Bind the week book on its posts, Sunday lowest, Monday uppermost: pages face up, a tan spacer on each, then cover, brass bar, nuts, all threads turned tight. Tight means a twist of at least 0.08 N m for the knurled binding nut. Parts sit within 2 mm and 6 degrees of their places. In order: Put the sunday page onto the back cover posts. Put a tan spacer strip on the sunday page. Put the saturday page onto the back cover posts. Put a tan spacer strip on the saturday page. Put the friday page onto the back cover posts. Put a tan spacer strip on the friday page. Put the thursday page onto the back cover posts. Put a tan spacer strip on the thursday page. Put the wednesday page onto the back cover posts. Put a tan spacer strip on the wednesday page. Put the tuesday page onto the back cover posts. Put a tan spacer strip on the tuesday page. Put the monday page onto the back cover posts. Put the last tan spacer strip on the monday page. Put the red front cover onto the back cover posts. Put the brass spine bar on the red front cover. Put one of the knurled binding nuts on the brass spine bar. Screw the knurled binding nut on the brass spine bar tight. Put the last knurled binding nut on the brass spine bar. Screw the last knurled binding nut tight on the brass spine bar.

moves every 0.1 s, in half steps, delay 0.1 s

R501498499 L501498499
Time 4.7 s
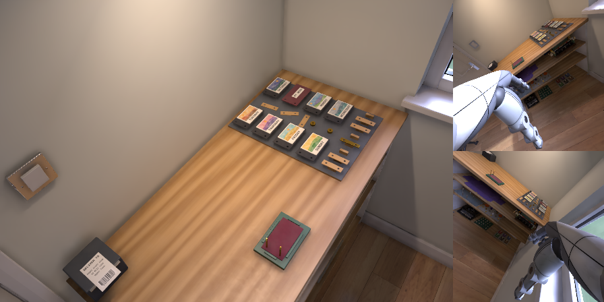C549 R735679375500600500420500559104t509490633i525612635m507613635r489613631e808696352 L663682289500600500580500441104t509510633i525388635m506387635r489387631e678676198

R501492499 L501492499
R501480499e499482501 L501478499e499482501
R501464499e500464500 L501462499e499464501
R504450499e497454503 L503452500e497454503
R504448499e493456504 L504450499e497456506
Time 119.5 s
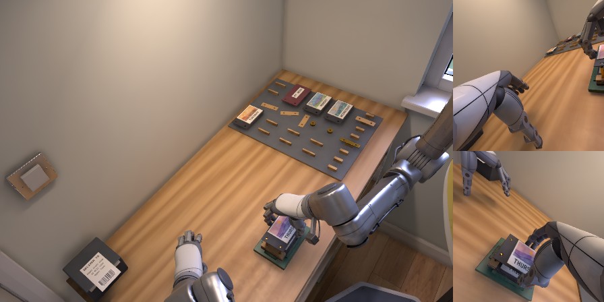C549 R523719374498600502420498561066t512509634i526591635m507592636r489546562e617689404 L466722354506594533524531408104t509510633i525388635m506387635r489387631e516661245

R501500501t499507500
R501500504t499507500
R504500502t499507500
R506500500t499507500
R504502499t499507500
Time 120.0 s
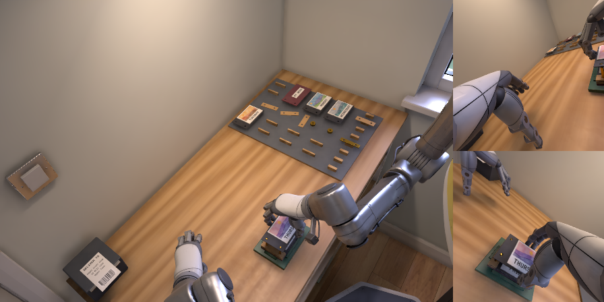C549 R524720375498600501420498561066t512509634i526591635m507592636r489546562e618689404 L466722354506594533524531408104t509510633i525388635m506387635r489387631e516661245

R500502500t499507500
Rt499507500
Rt499507500
R503500500t499507500
Rt499507500
Rt499507500
Rt499507500
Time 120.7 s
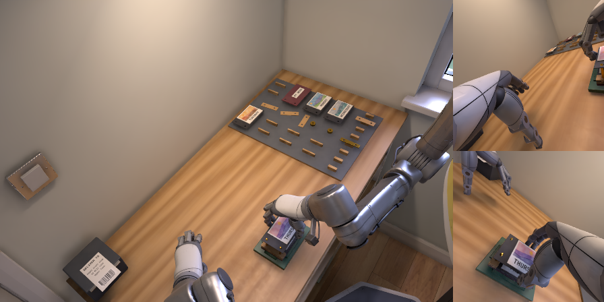C549 R523720374498600501420498561066t512509634i526591635m507592636r489546562e618689404 L466722354506594533524531408104t509510633i525388635m506387635r489387631e516661244

Rt499507500
R500500500t499507500
R501500501t499507500
R501500504t499507499
R504500504t499507499
R506500500t499507500
R504500499t499507500
R501502499t499507500
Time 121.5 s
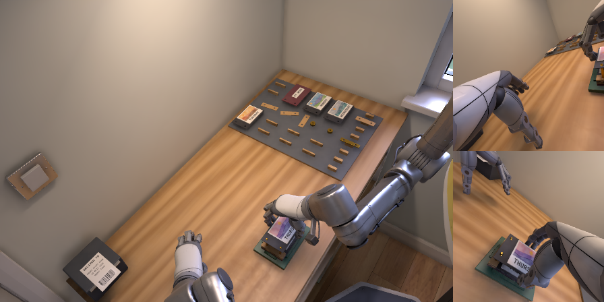C549 R524721375498600501420498560066t512509634i526591635m507592636r489546562e618689405 L466722354506594533524531408104t509510633i525388635m506387635r489387631e516661245

R500502500t499507500
R501502501t499507500
R501502501t499507500
R503502500t499507500
R503502500t499507500
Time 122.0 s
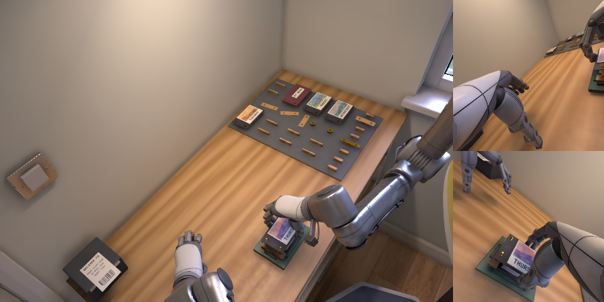C549 R523722375498600502420498561066t512509634i526591635m507592636r489546562e618689404 L466722354506594533524531408104t509510633i525388635m506387635r489387631e516661245

R503502500t499507500
R501506501t499507500
R501514501t499507500
R503518500t499507500
R503520500t499507500
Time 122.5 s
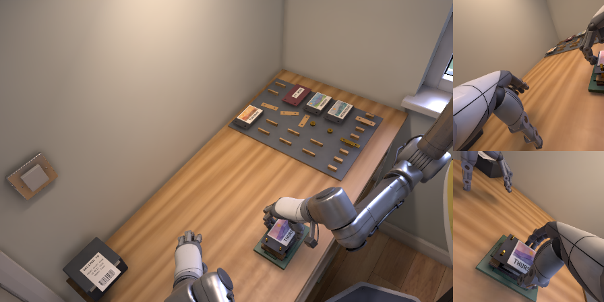C549 R523725375498600502420498561066t512509634i526591635m507592636r489546562e619689404 L466722354506594533524531408104t509510633i525388635m506387635r489387631e516661245

R503518500t499507500
R503514500t499507500e498500507
R503508500t499507500
Rt499507500
Rt499507500
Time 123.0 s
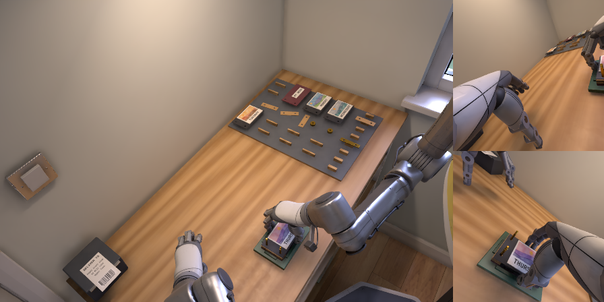C549 R523728375498600501420498561067t512508634i526592635m507592636r489546562e619689405 L466722354506594533524531408104t509510633i525388635m506387635r489387631e516661244

Rt499507500
Rt499507500
R501498501t499503500i500499500m500498500
Rt500499500i500499500m500499500
R503496500i500501500m500501500
R503494500
R503492500t500499500i500502500m500502500
R501486501i500502500m500502500
R501478501t500498500i500503500m500503500
R503468500i500503500m500503500r500499504
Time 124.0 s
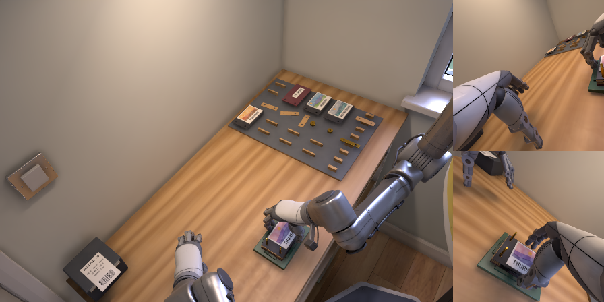C549 R523726375498600501420498561071t511507634i526594635m507594636r489546562e619689405 L466722354506594533524531408104t509510633i525388635m506387635r489387631e516661244

R504454507r500499505
R508440520r500499506e491496514
R517446544r500499505e503492533
R526472574e530488552
R534494594e548482565
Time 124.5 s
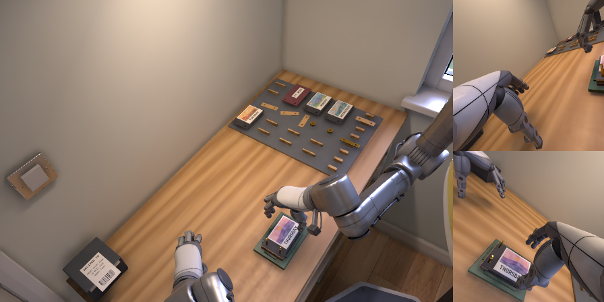C549 R526714381498600501420498560075t511505634i526596635m507596636r489544570e621688411 L466722354506594533524531408104t509510633i525388635m506387635r489387631e516661245

R537502600e556476571
R537504600e557470570
R537504597e558466567
R538504596501502501500e560460564
R541504596e562456560
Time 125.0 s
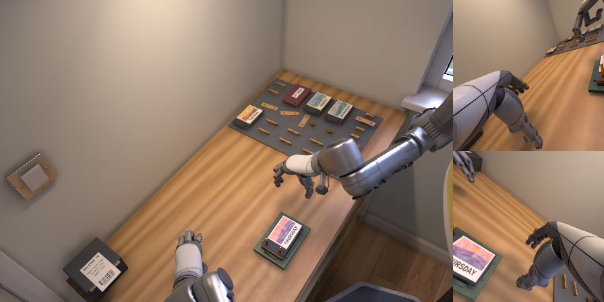C549 R535714408498600501420498560075t511505634i526596635m507596636r489544571e638679430 L466722354506594533524531408104t509510633i525388635m506387635r489387631e516661244

R544502593e564452556
R550504591e566446553
R556504588
R560504584
R563502581
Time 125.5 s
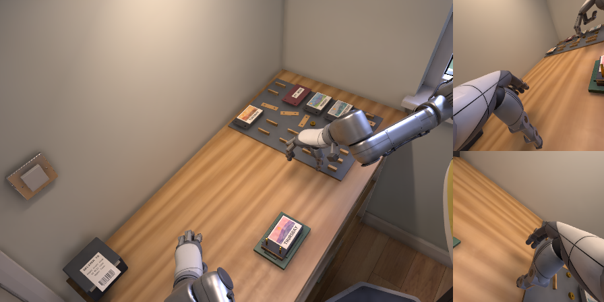C549 R548716433498600501421498561075t511505634i526596635m507596636r489544571e657664443 L466722354506594533524531408104t509510633i525388635m506387635r489387631e516661245

R567502580e568430532
R571504576e567426527
R574504570
R577504567
R582504563
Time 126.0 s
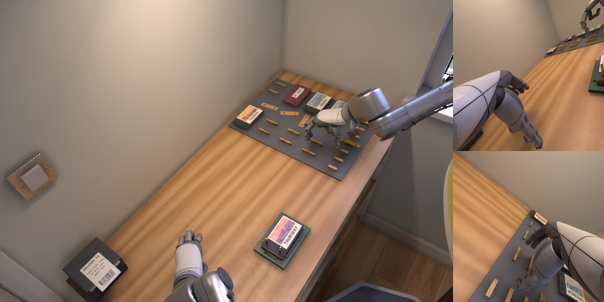C549 R567717454498600501421498561075t511505634i526596635m507596636r489544571e676644449 L466722355506594533524531408104t509510633i525388635m506387635r489387631e516661245

R585502560
R586502559
R585504560e545440493
R583504559
R585504558
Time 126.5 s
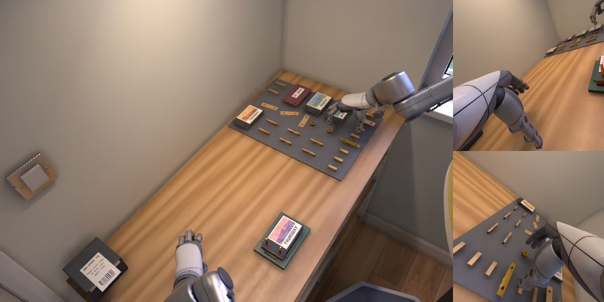C549 R590718472498600501421498561075t511505634i526596635m507596636r489544571e690627446 L467722354506594533524531408104t509510633i525388635m506387635r489387631e516661245

R582502555
R574504549
R558506538
R539510527
R522516515
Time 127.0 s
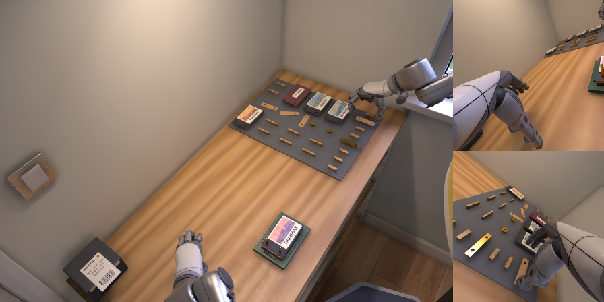C549 R608720485498600501421497561075t511505634i526596635m507596636r489544571e696620442 L467722354506594533524531408104t509510633i525388635m506387635r489387631e516661245

R511514506
hold
hold
hold
hold
hold
